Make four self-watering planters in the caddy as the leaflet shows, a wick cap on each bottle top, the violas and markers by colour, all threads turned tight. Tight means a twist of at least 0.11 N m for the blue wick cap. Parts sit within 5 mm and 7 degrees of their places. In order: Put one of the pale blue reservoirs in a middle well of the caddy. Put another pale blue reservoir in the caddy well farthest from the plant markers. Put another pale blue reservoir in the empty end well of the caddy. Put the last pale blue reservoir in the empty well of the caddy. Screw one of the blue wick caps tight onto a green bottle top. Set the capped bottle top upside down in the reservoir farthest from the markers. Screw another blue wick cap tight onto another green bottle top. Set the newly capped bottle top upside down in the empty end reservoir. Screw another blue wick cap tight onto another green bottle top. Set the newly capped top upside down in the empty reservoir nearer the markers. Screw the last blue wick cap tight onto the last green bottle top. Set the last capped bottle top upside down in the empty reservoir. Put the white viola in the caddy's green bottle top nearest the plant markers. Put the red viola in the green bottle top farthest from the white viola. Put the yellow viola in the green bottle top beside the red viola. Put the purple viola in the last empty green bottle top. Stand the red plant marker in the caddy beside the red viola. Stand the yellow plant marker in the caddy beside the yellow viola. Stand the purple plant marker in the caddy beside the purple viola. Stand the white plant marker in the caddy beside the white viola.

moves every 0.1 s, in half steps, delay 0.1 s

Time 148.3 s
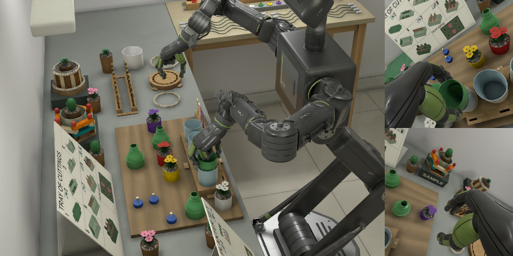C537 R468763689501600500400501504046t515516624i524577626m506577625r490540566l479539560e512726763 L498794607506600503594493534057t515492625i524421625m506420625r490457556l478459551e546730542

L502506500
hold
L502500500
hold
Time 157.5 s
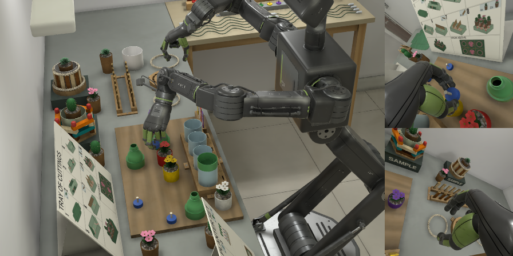C537 R471763721500600500402500521046t515516624i524577626m506577625r490540566l479539560e532734780 L454792630500600500544500590023t516474624i524436625m506434625r490458557l478459551e515733595

L503514596500520500500
L503516596500520502500
L504518590501518502500
L503518579501516502500
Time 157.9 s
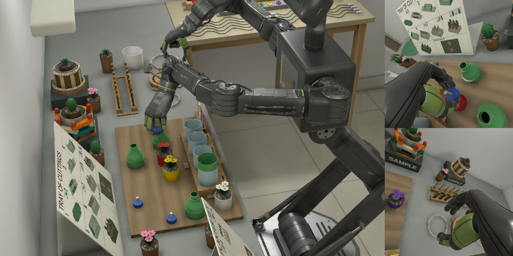C537 R471763721500600500402500521046t515516624i524577626m506577625r490540566l479539560e532734780 L455794652500600499556500583023t516474624i524436625m506434625r490458556l478458551e515739610

L504516559500512500500e507526555
Re504492501 L503514536500508500500
L502510517
L501502504501502502500
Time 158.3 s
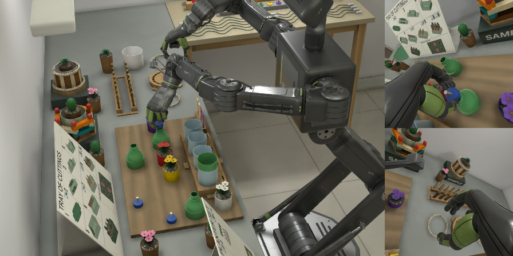C537 R471763721500600500402500521046t515516624i524577626m506577625r490540566l479539560e532734780 L455798665500600500564500577023t516474624i524436625m506434625r490458556l478458551e516744622

hold
hold
hold
L505498497
L508500494
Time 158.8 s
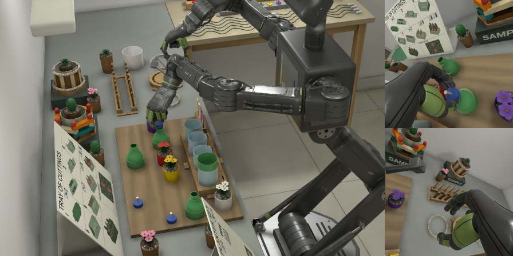C537 R471763721500600500402500521046t515516624i524577626m506577625r490540566l479539560e532733780 L455799666499600500564500576023t516474624i524436625m506434625r490458556l478458551e516744622

L508502494
L505504495
L503508497
L502508499
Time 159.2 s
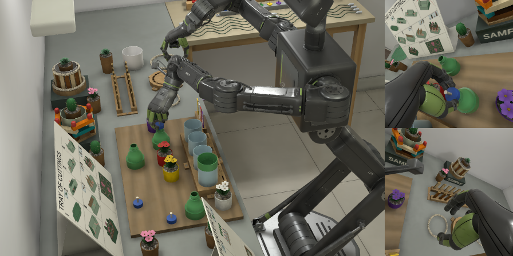C537 R471763721500600500402500521046t515516624i524577626m506577625r490540566l479539560e532733780 L456800666499600500564500576023t516474624i524436625m506434625r490458556l478458551e516744621

L502506499
hold
hold
hold
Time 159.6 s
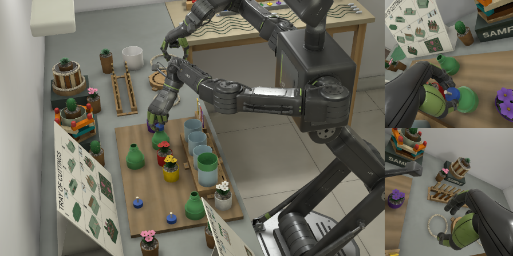C537 R471763721500600500402500521046t515516624i524577626m506577625r490540566l479539560e532733780 L456802666499600500564500576023t516473624i524436625m506434625r490458556l478458551e516745621

L502500499
L502504499
L504508499
L504510499
L504508499499522498500
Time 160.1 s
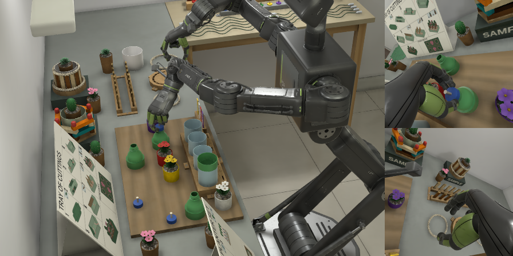C537 R471763721500600500402500521046t515516624i524577626m506577625r490540566l479539560e532733780 L456802665499600500564500577023t516473624i524436625m506434625r490458556l478458551e516746621

R500498498 L502508500499560498500
L504508501500586500500
L506508500500594500500
L506508500499596498500
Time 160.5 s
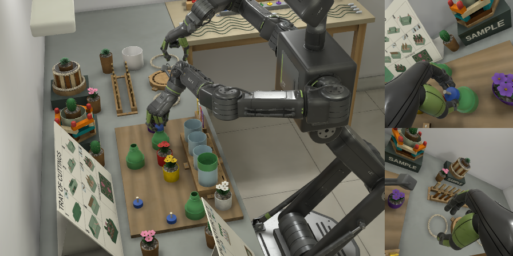C537 R471763720500600500402500521046t515516624i524577626m506577625r490540566l479539560e532733780 L456802666499600500588501548023t516473624i524436625m506434625r490458556l478458551e514745609

L506510500499596498500
L506510500500596500500
L506510500500596500500
L507512498498596500500
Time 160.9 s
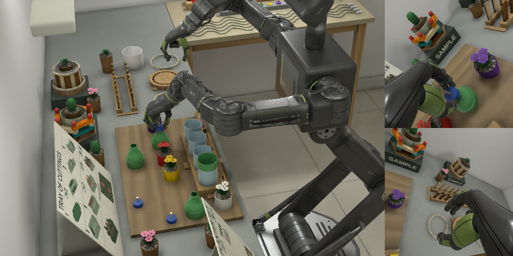C537 R471763720500600500402500521046t515516624i524577626m506577625r490540566l479539560e532733780 L456802666500600500599500488023t516473624i524436625m506435625r490458556l478458551e515746591

L507510498500568500500
L504510499500530500500
hold
hold
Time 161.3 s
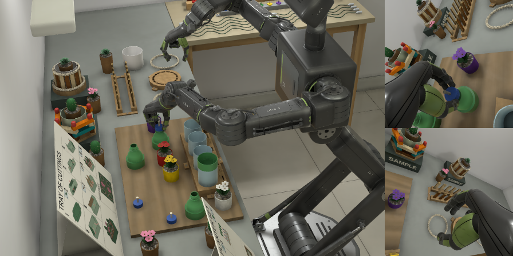C537 R471763720500600500402500521046t515516624i524577626m506577625r490540566l479539560e532733780 L456802666499600500577500436023t516474624i524436625m506435625r490458556l478458551e517749586

R502496499t500498500i500503500m500503500 L505494497
Rt500486500i500515500m500515500 L505476497500498498500
R502494499t500480500i500520500m500520500 L505450497502488500500
L505430497504476501500e499456496
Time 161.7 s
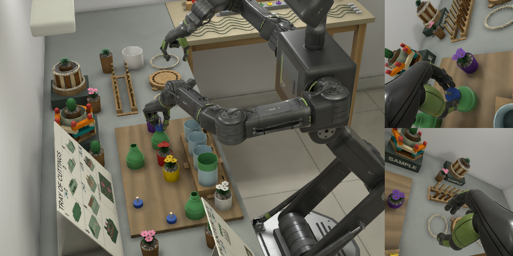C537 R470763721500600500402500521054t515513624i524581626m506581625r490540566l479539560e532733780 L456801666500600500577500436023t516474624i524436625m506435625r490458556l478458551e517748586

R505496497m500508500 L508422492508456500500e501450496
L510424486513438497500e503452497
L514432479522428495500e504462493
L517436471528422495500t500476492m500510496r500499500e509470482
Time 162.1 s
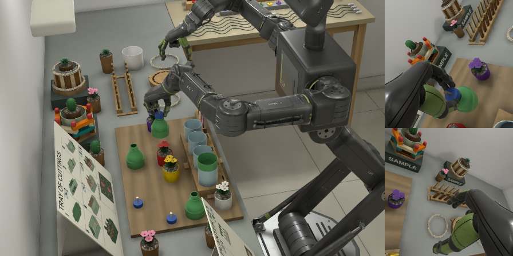C537 R471763720500600500402500521087t515496624i524597626m507597625r490540566l479539560e532733780 L457786664500600505593502463023t516474624i524436625m506435625r490458556l478458551e517738584

L524440463535420492500e510478476
L527444459540422489500e511488472
L527444457543424484500e511490474
L527446457545426478500e514490470
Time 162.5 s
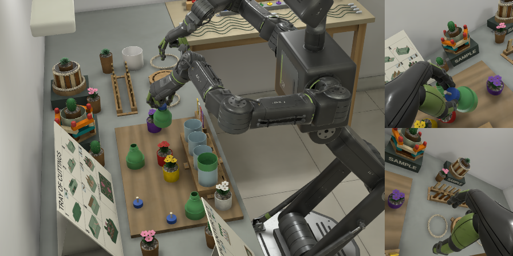C537 R471763720500600500402500521087t515496624i524597626m507598625r490540566l479539560e532733780 L461772658496596529598498521023t515473624i524436625m507434625r490457556l478458551e519733578

L527446459546430472500t503477493m499511496
R503496497 L527448459547432469500
R504492484496498499500 L527450459549436463500
R504488468490496498500 L527454459551440459500
